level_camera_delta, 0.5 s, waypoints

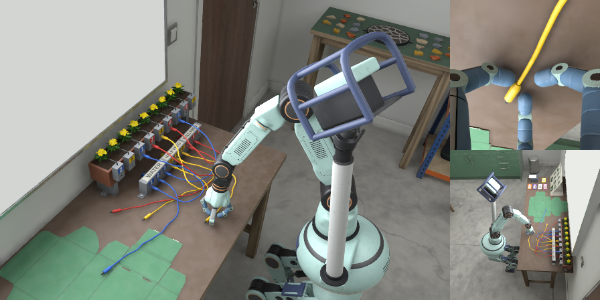R 56 1227 1021, -9 99 -10, 75 0 -66, 26, tips 0 -21 132, 18 10 132, -18 11 132. Base. Camera 1228, 5 65 75, 100 -8 0

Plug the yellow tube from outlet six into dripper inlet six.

R500499501500500500489t500507500i494497500m506497500 B500500500
